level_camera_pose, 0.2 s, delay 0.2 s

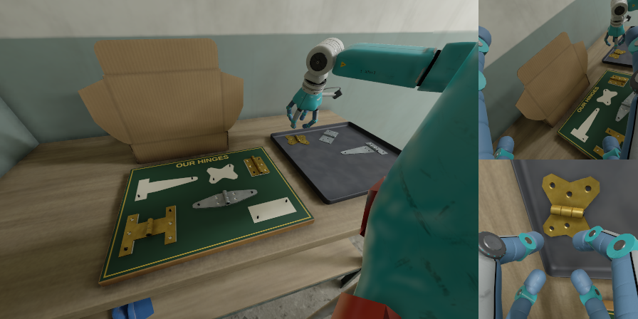R 206 271 559, -3 95 30, -66 21 -72, 37, tips 0 -25 123, 25 0 123, 0 25 123, -25 0 123. L -278 -99 60, 42 17 89, 87 -36 -34, 126, tips 0 73 123, 73 0 123, 0 -73 123, -73 0 123. Base. Head -47 38. Camera 361, 0 62 79, 100 0 0
R551568390497595530434521428037t500500500i500500500m500500500r500500500 L430475265542517589587464466126t500500500i500500500m500500500r500500500 B500500500 E500500

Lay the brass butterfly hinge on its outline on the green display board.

R555577393500600503432502427037
